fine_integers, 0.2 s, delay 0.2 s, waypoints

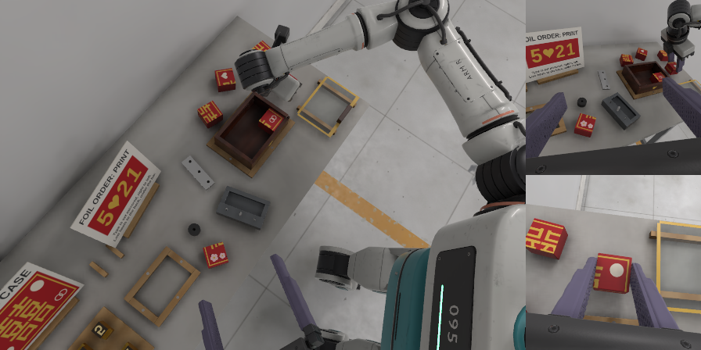R 437 -497 57, -24 -53 -82, -91 42 0, 45. L 428 17 260, 47 -75 -47, -65 -65 38, 128. Camera 445 26 859, -1 -31 -95, -97 -23 9
43690,-49704,5678,13937,-21820,4472,4467,42757,1663,25971,21381,-6147,10059,12800

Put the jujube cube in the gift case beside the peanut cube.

44815,-47134,10728,18334,-19000,5773,4256,42743,1674,25977,21382,-6146,10062,12800
